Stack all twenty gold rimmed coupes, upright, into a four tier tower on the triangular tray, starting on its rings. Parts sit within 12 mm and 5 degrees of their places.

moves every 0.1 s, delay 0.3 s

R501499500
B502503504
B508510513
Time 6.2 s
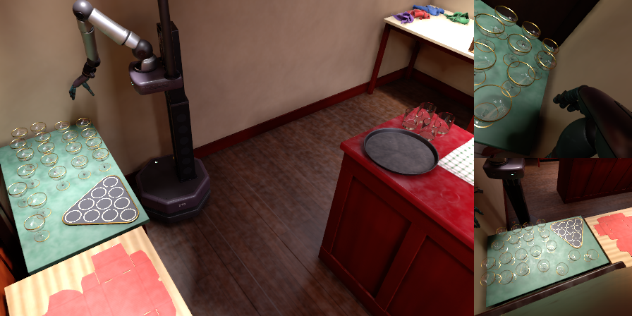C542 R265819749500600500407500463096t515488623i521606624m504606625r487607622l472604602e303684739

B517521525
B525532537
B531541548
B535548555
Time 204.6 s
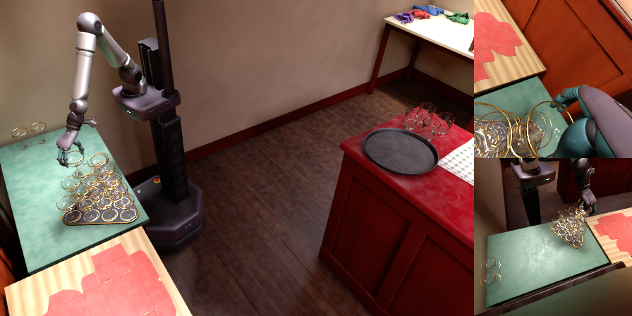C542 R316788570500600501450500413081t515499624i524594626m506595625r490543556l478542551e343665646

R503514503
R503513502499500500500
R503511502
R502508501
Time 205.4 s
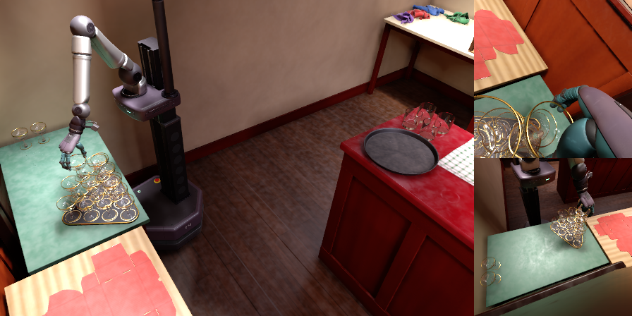C542 R318794570500600500450500413081t515499624i524594626m506595625r490543556l478542551e334668645

hold
hold
hold
Rt500506501i499497500m500497500
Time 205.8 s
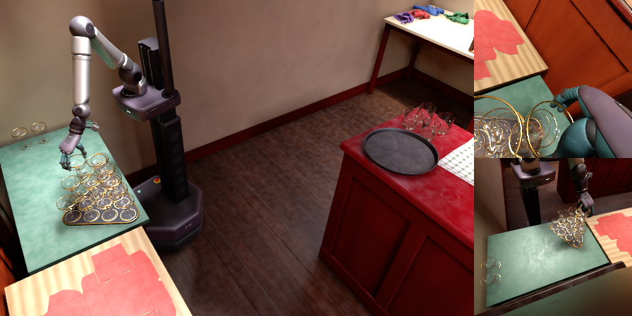C542 R318794570500600500450500413081t516499624i524594626m506595625r490543556l478542551e334668645

Rt499500500i500499500m500500501
Rt500498500i500502500m500502500
Rt500496500i500504500m500504500
Rt500490498i500507500m500510499r500499502l500499501
Rt499492499i500506500m500509500r500498504l501497503
Ri500506499m500505500r500499503l500499504
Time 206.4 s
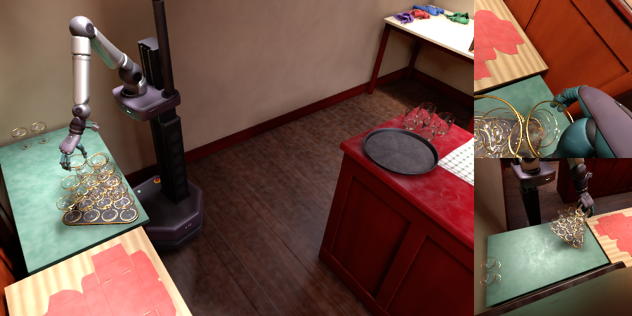C542 R318794570500600500450500413085t516497624i524596625m506597626r490543556l478542551e334669645

Rr500499506l500499503
Rl500501504
R500497502r500499505l501499504
R499493502500501500500r500500502l501499504
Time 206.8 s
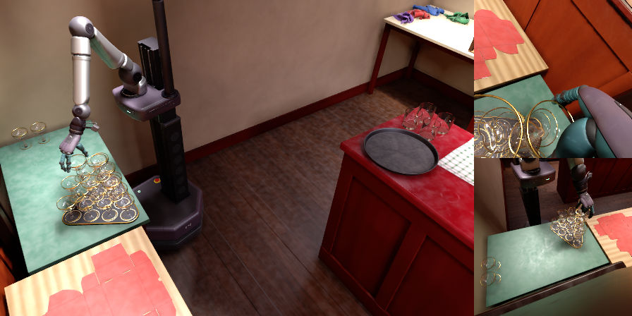C542 R318794570500600500450500413096t516488623i524605625m506606625r490541560l478540554e334669645

R497487503500502500500r500500502
R494480505500503500500
R492475508500504500500
R488472510500505500500
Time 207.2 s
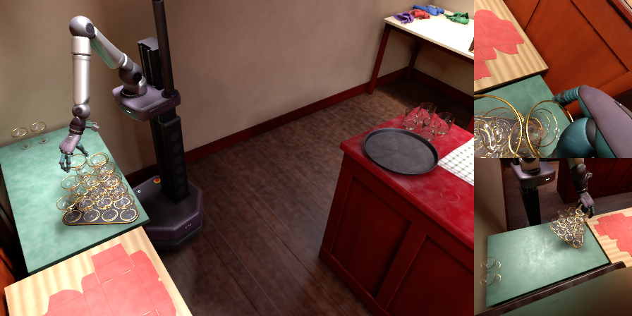C542 R317793571500600500450500414096t515488623i524606624m506606625r490540565l479539559e336667645

R479474518499507500500
R468478528499510500500
R457488540500512499500
R451498546500512500500
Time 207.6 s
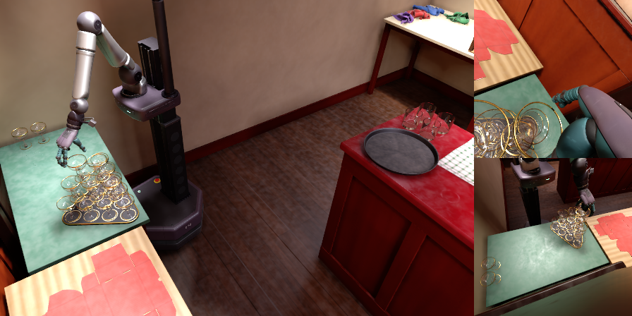C542 R315785573500600500446500416096t515488623i524606624m506606625r490540566l479539560e345663649

R457506542500510500500e493500507
R467510534500508500500e488502504
R475511526500507500500e480504508
R477510523500506500500e476504511
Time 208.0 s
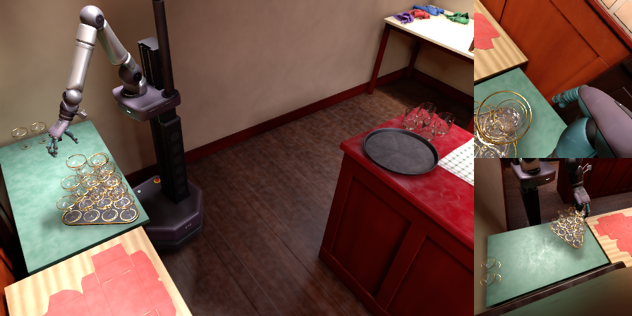C542 R300782585500600500436500424096t515488623i524606624m506606625r490540566l479539560e344661655

R475511525500506500500e472506514
R467516532500508500500e463509520
R459522540500510500500e454514525
R453526546500512500500e449518529
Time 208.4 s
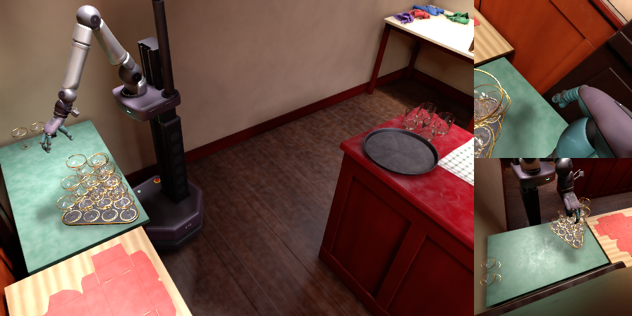C542 R291785593500600500430500429096t515488623i524606624m506606625r490540566l479539560e337662658

R451527548500512500500
R451527548500512500500
R450527548500512500500
R450527548500513501500
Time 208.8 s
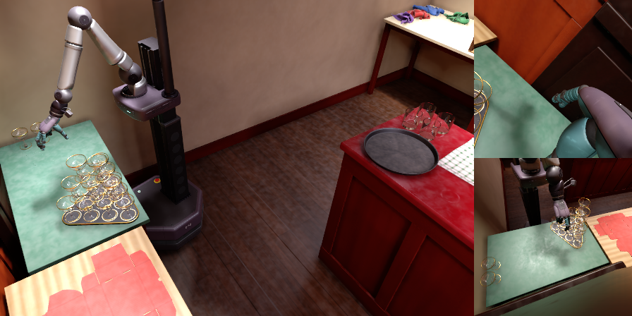C542 R278793605501600500422501437096t515488623i524606624m506606625r490540566l479539560e321667666

R450527549500513501500
R450526549500513501500
R449525549500512500500e472527526
R450524549500512500500e474527524
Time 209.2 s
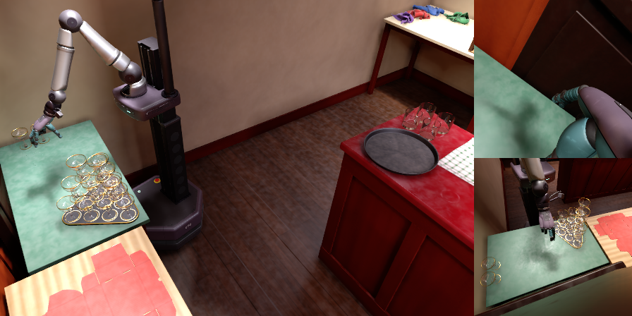C542 R261802621501600500414501449096t515488623i524606624m506606625r490540566l479539560e309675675

R449523549500512500500e476526521
R449521549500513501500
R449521549500513501500
R449520549500513501500
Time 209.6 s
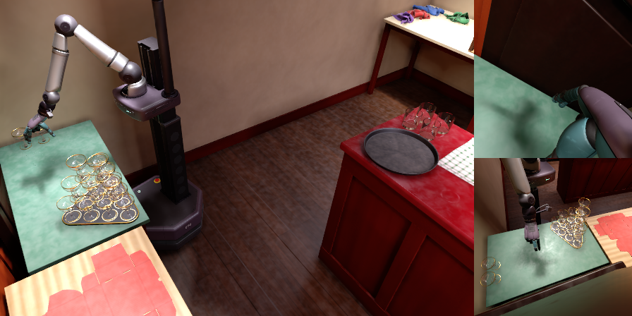C542 R244810637501600500408501461096t515488623i524606624m506606625r490540566l479539560e300684683

R449520549500512500500
R448519549500512500500
R448519548500512500500
R448518548501513501500
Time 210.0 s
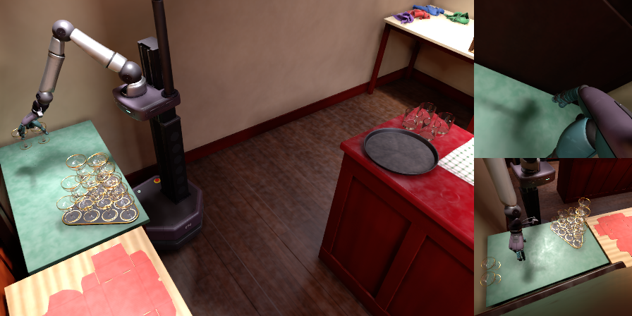C542 R227818652501600500403501475096t515488623i524606624m506606625r490540566l479539560e293692686

R449519548501513501500
R449519548501513501500
R449521548500512501500
R449523548500512501500e481558479
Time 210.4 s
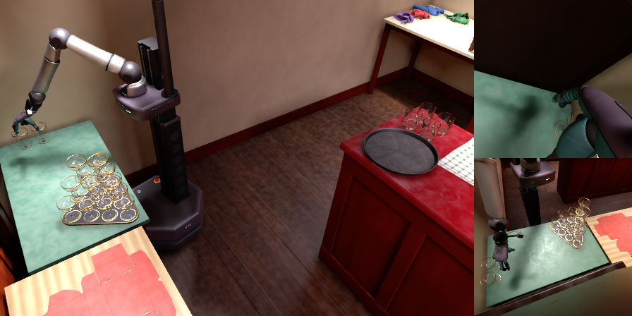C542 R209824668501600500401501489096t515488623i524606624m506606625r490540566l479539560e287702682

R452526545500512501500e482567480
R457529540501512501500
R464529531501511501500
R475526521500509501500
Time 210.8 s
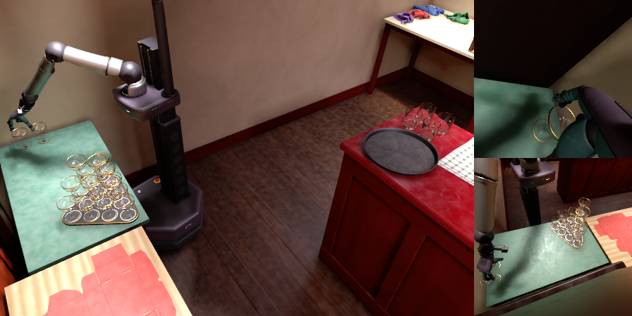C542 R192832685501600499400501503096t515488623i524606624m506606625r490540566l479539560e280720676

R485520513500506501500
R494512507500504501500
hold
R500501501
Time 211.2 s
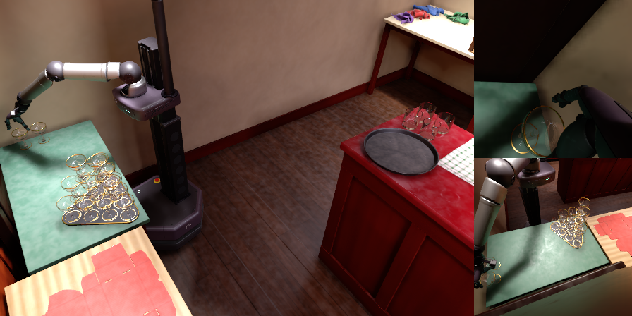C542 R180841695501600500401501515096t515488623i524606624m506606625r490540566l479539560e278740673

hold
hold
R502510500t500504501i500498501m500498500
R502520500t500509501i500488501m500488500
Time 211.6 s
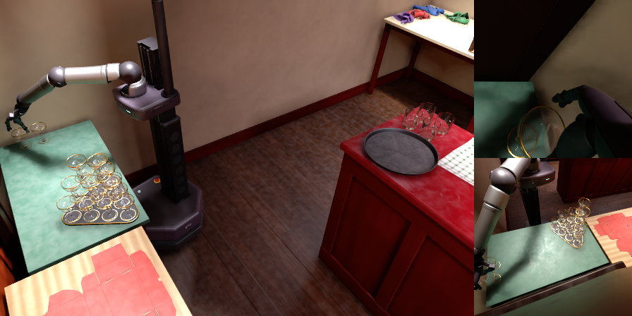C542 R179844696501600500401501517096t515488623i524606624m506606625r490540566l479539560e278743673

R502521500
Rt499506500i500494500m500490500
R501504500t499506500i500504500
R501502500t500505501i500499500m500499500
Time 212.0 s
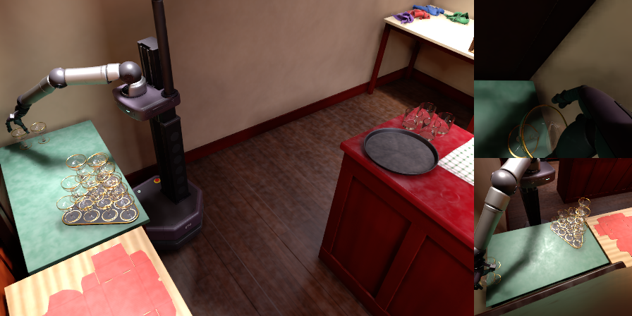C542 R179848696501600500402501517088t516495624i524597626m506599625r490540566l479539560e278748674

Rt500509502i500495501m500498500r500500498l500501498
Rt501513502i499492501m500495500r500500497l501500497
Rm500494500r500500497l501500497
Rr500500497l501500497
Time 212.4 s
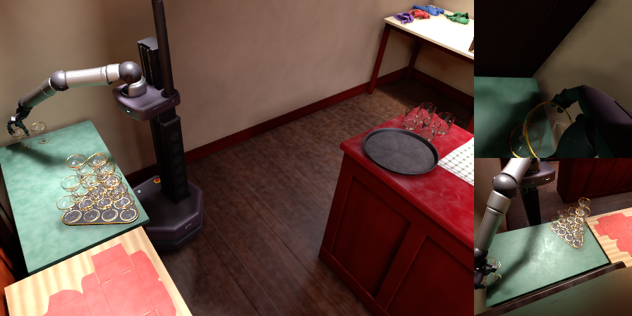C542 R179850696500600500401500517084t515497624i524597626m506595625r490540566l479539560e278749674

Rr500500497
Rr500500497l500500498
R502497499i500495500r500500497l500500498
R502491496
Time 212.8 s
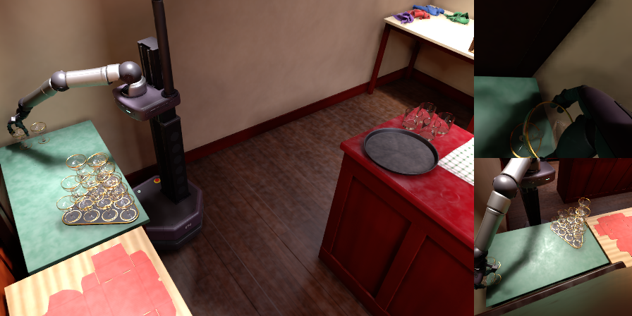C542 R179850696501600500401501517081t515498625i524595626m506594625r490540563l479539556e278750675

R503481490500499501500r500501497l500501498
R505467481500498501500
R513458472500497501500
R523453463500497500500r499501499l500501499
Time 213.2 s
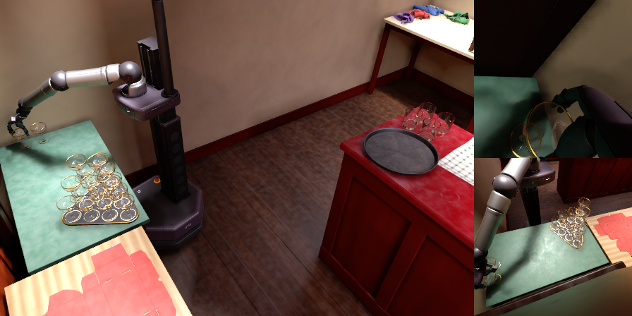C542 R179849695501600500402501517081t516498625i524595625m506594625r490540559l479539553e278747673

R534454458500496500500
R543457456500496499500
R551461458500496499500t500511501r500501499l500501499
R556465460500496499500
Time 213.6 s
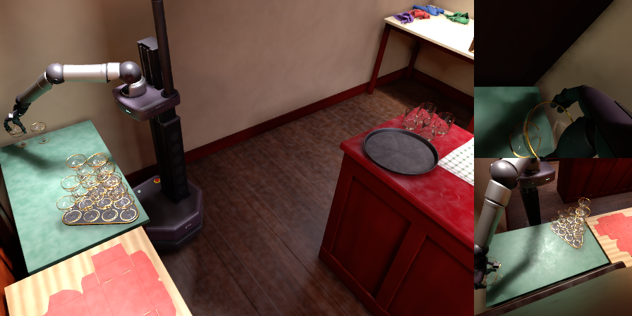C542 R183836686499600500401499514081t516498625i524595625m506594625r490541557l478541552e280728666

R559467463500496500500
R560468464500496500500
R561470465500496499500
R562471465500496499500
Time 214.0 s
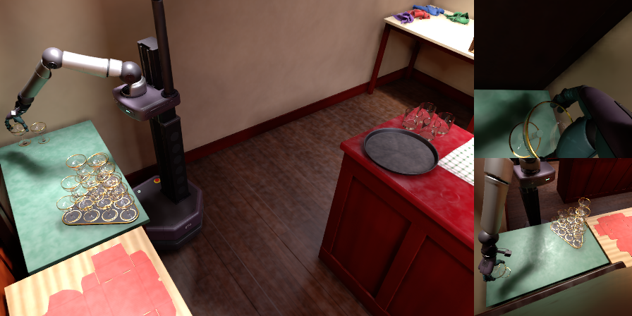C542 R199824672500600500401500510081t516498625i524595625m506594625r490542556l478542551e288705664

R562473466500496499500
R563474466500496500500
R563475466500496500500e537464492
R563476465500496499500e538467489
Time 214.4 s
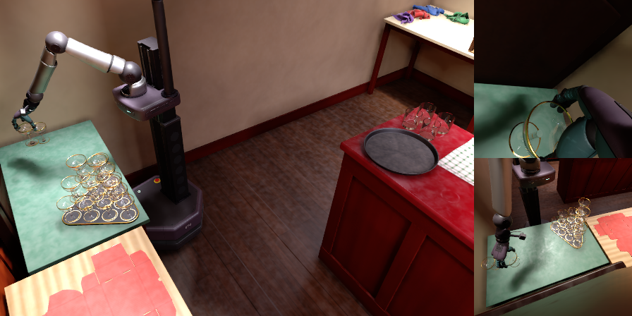C542 R219814661500600500400500506081t516498625i524595625m506594625r490542556l478542551e298688664

R562478464500496499500e540470486
R562479464500496499500
R563480464
R563480464500496500500
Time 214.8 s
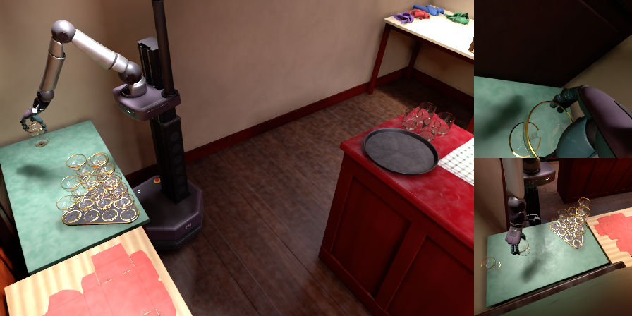C542 R239806649499600500400499501081t516498625i524595625m506594625r490542556l478542551e311676661

R563480464500496500500
R563481464500496499500
R562481464500496499500
R562482464500496499500e543484498
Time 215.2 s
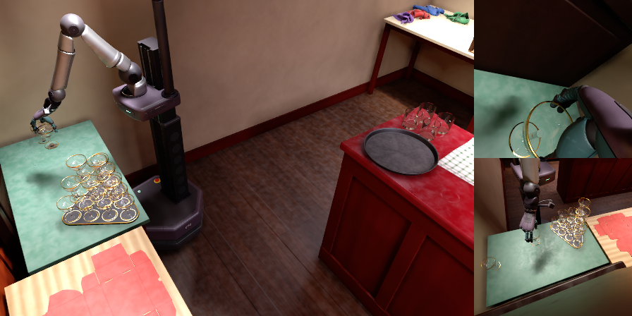C542 R260799637499600500400499497081t516498625i524595625m506594625r490542556l478542551e326668655

R562483463500496500500e538486504
R562484463500496500500
R562485463500496500500
R563487463500496499500
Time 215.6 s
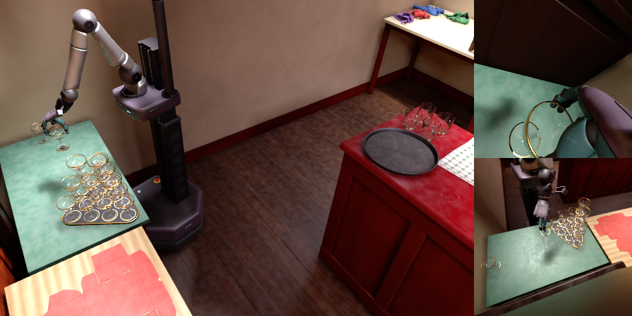C542 R280793624499600500400499492081t516498625i524595625m506594625r490542556l478542551e341662654

R563489462500496499500
R563492462500496499500
R561496463
R558499465500497499500
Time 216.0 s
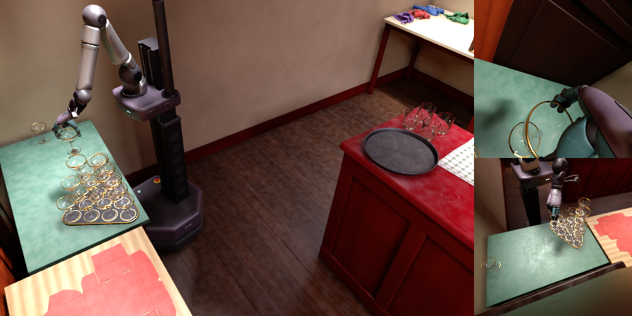C542 R298789613499600500401499489081t516498625i524595625m506594625r490542556l478542551e348660655

R550502470500497499500
R539503477500497500500
R526502485
R514501493
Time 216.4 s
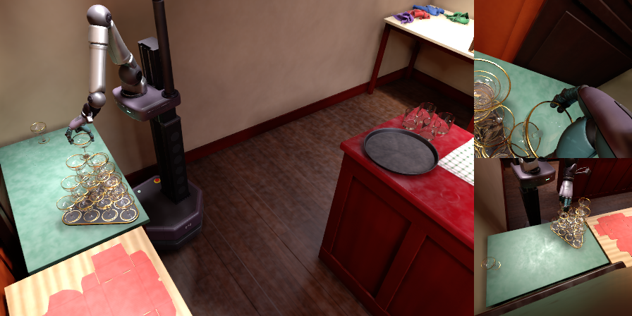C542 R320787599500600500401500485081t516498625i524595625m506594625r490542556l478542551e353661651

hold
hold
hold
R499504498500500499500
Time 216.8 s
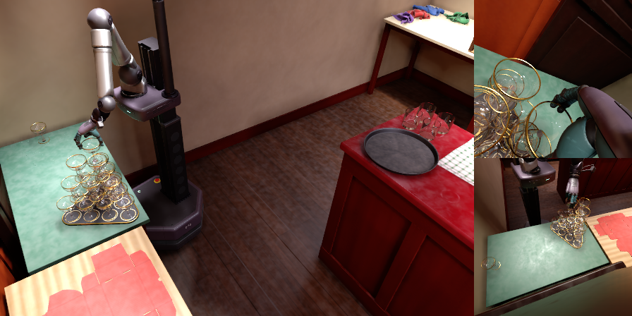C542 R329788594499600500402499482081t516498625i524595625m506594625r490542556l478542551e354662648

R499509495501500498500
R498512493
R498511494
R499509496
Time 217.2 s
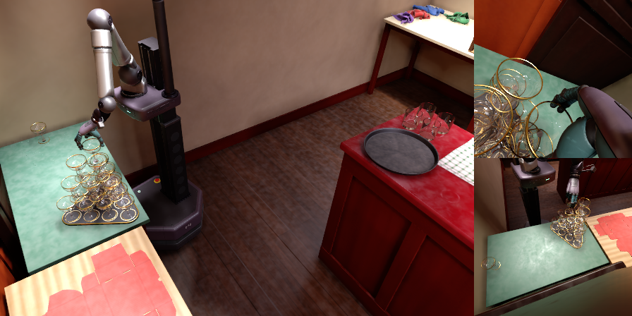C542 R329790593500600501402500482081t516498625i524595625m506594625r490542556l478542551e354662646

R500507499
R500505501
hold
hold
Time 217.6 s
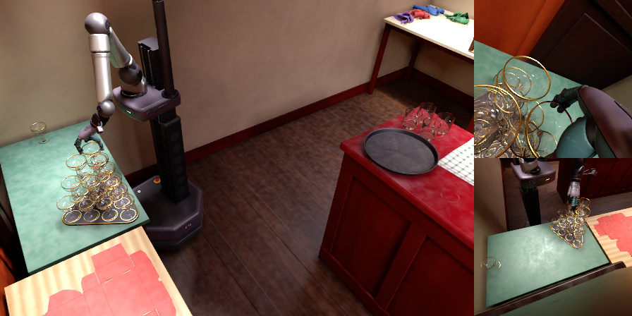C542 R329793591501600501402501482081t516498625i524595625m506594625r490542556l478542551e352665642

hold
R500500502501500500500t500508501m500496500
Rt500503500i500498500m500499500
Rt500499500i500501500m500501500
Rt500497500i500503500m500503500
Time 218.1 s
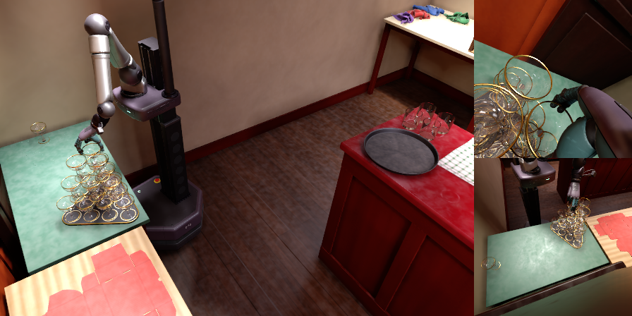C542 R329794591501600501402501482081t516498625i524595625m506594625r490542556l478542551e352665642

Rt500495500i500505500m500505500
R500499501t500492499i500510499m500511500r500500503l500498504
Rm500509500r500499504l500499503
Rr500498507l501498506
Rr500500504l501500503
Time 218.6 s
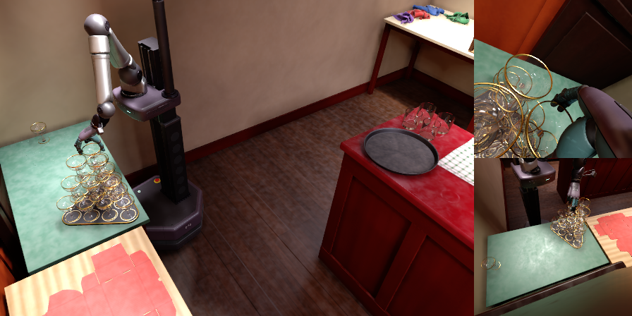C542 R329794591501600502402501482091t515493624i524600625m506599625r490542556l478542551e352665641

R500498502r500500504l500500503
R500494503r500500502l500500502
R499487505r500500502
R494476510r500500502
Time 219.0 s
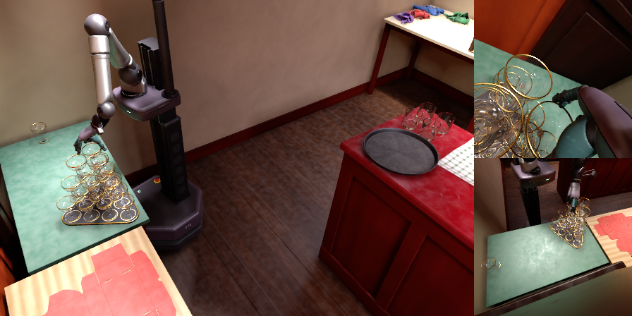C542 R329794591501600502402501482096t516488623i524606624m506606625r490541563l479540556e352665641

R486468517500499500500r500499501l500500501
R472470529r500499501
R458479540499499500500
R449492547l501499501
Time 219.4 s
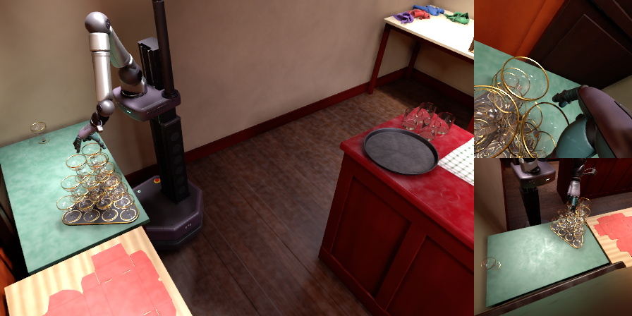C542 R328791592501600502402501482096t516488623i524606624m506606625r490541565l478540558e353663645

R445502550499499500500
R445508551500499500500
R446509551500499500500
R446509552
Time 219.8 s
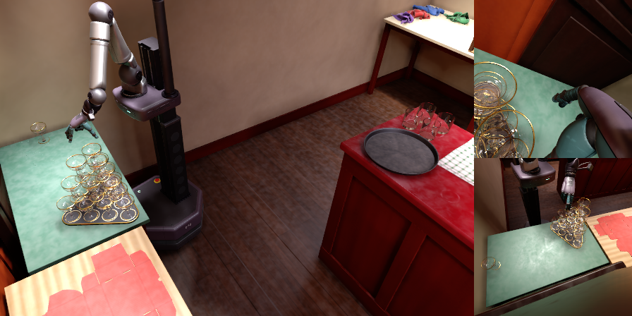C542 R314783604501600501402501481096t516488623i524606624m506606625r490540566l479539560e353658661

R447509552
R446508553500499501500
R447508553
R447507553
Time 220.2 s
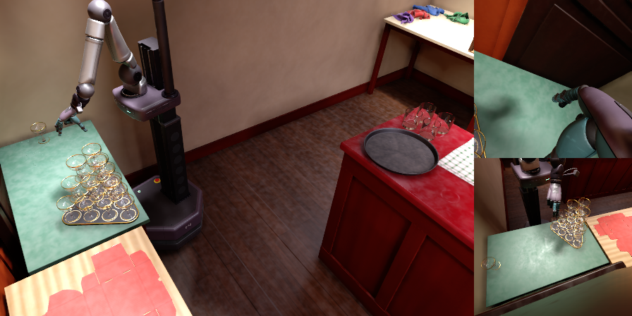C542 R296786621501600501402502480096t516488623i524606624m506606625r490540566l479539560e349658663

R447508553500499500500
R446508553
R446508553
R447510553500499501500
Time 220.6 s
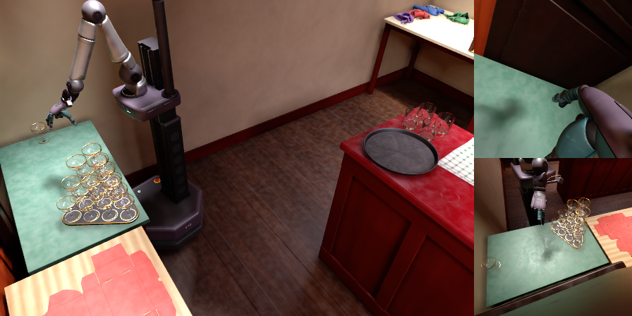C542 R280789635501600501402501479096t516488623i524606624m506606625r490540566l479539560e342659665

R447512552
R448516552500499501500
R448520551499499501500
R450527549
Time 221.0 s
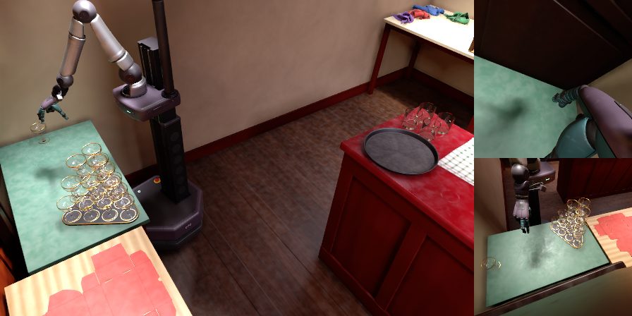C542 R260792654501600501402502478096t516488623i524606624m506606625r490540566l479539560e325664680

R452532547499499501500
R454537545
R455540544500499501500
R457543543500499501500
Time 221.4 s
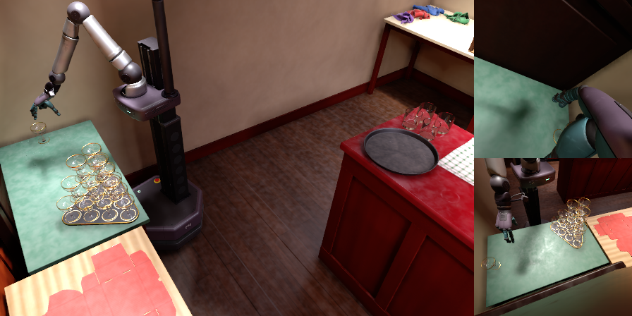C542 R243799670501600501403501477096t516488623i524606624m506606625r490540566l479539560e312674697

R458545541
R459546540500499501500
R459546540
R459547540500499501500
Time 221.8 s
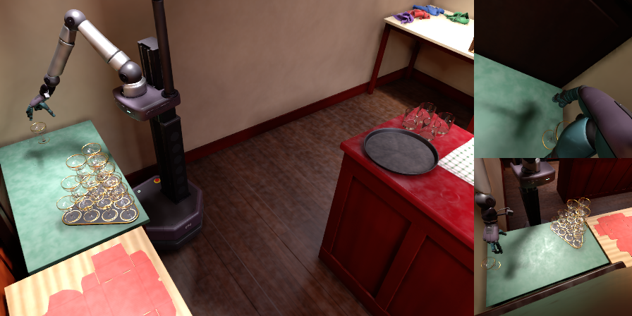C542 R229811683501600500403501476096t516488623i524606624m506606625r490540566l479539560e303686707

R460546539
R463544536
R467539532500499501500
R475531525
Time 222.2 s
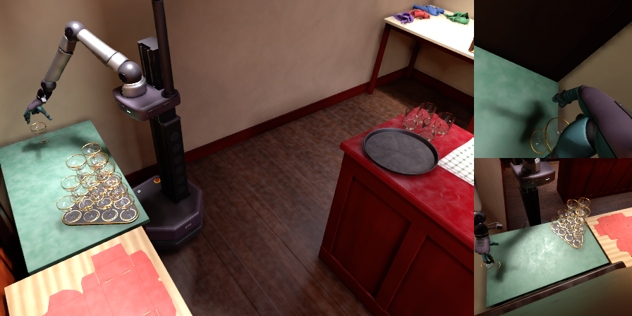C542 R213828697501600500403501474096t516488623i524606624m506606625r490540566l479539560e293711720

R483522518e494535504
R491513511
hold
hold
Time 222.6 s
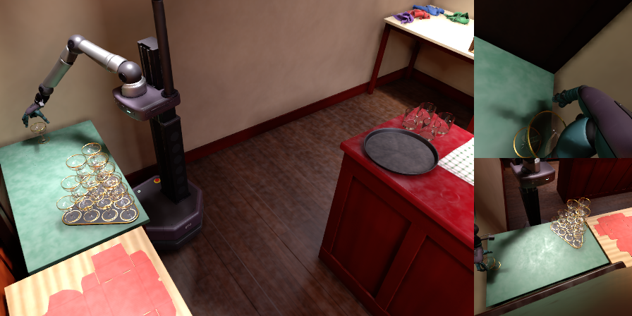C542 R203841707501600500404501473096t516488623i524606624m506606625r490540566l479539560e290728724

hold
hold
hold
hold
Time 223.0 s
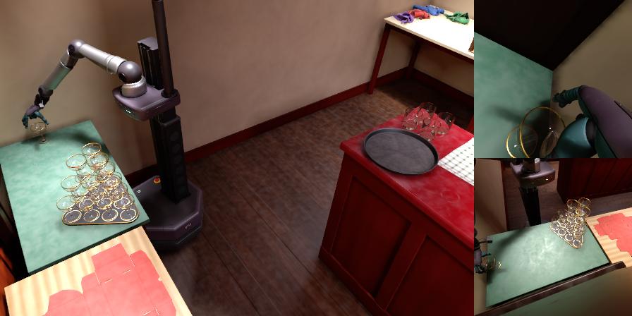C542 R201844709500600500404500474096t516488623i524606624m506606625r490540566l479539560e290730724

R502498498
hold
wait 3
R501510500t499510501i500489501m500489500
R501520501t499511501i500488501m500488500
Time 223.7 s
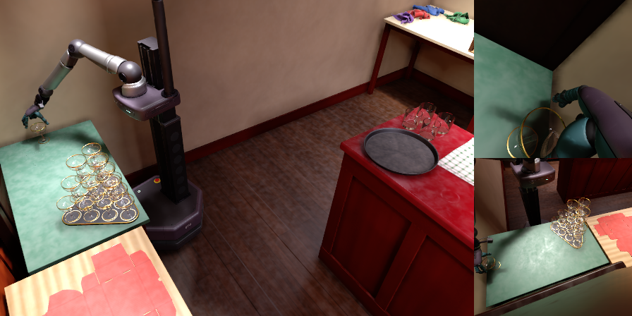C542 R201844709500600500404500474096t516488623i524606624m506606625r490540566l479539560e290730724

R501521501t500507501m500488500
Rt500502500i500496500m500495500
R501505500t500504501i500498501m500501500
Rt500510501i499497501m500499500r500500498l500501498
Rt500514502i499495501m500497500r500500497l501500497
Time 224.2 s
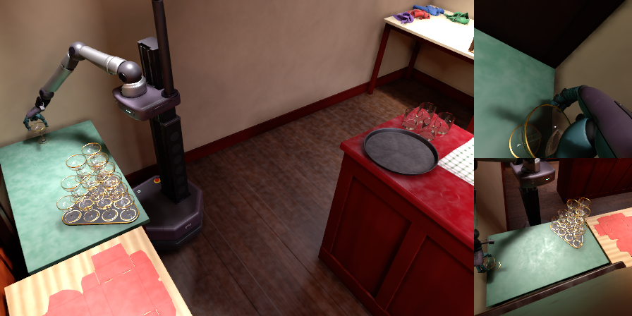C542 R201849709500600500404500474083t515496624i524595625m506594625r490540566l479539560e289735724

Rm500495500r500500497l501500497
Ri500493501r500500497l501500497
Rm500495500r500500497
Rt501512501r500500497l500500498
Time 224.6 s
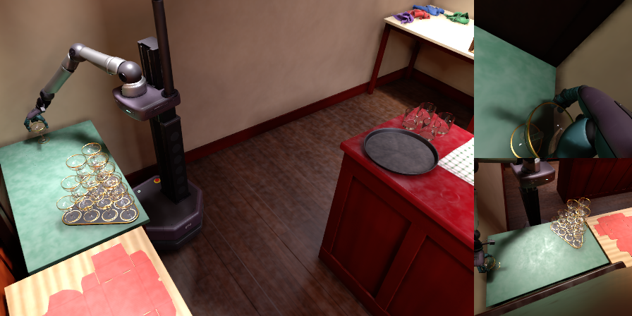C542 R201850709500600500404500474081t515499625i524595626m506595625r490540564l479539557e289735724

Rr500500497l500500498
R502497499
R504492497r500501497l500501498
R508481493500498500500
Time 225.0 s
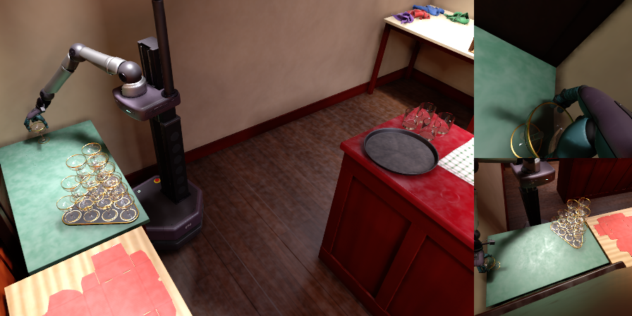C542 R201850709500600500404500474081t515499625i524594626m506595625r490540560l479539554e289735724

R514468487500496500500
R521457479500494500500t500511501r499501499l500501499
R530452471500493500500
R536451464500492500500
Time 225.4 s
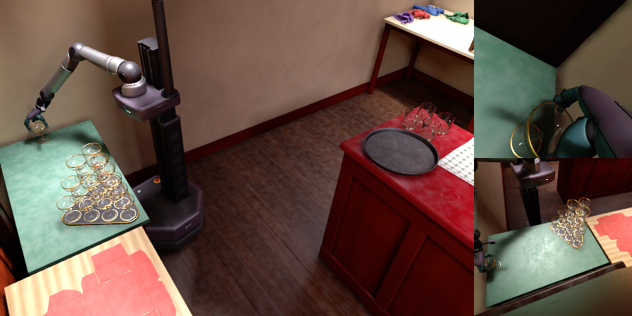C542 R202848708500600500404500473081t515499625i524595626m506595625r490540557l479540552e290733724

R541453459500491500500r500502499l500501499
R544456456500491500500
R545459455499491500500
R546460454499491499500
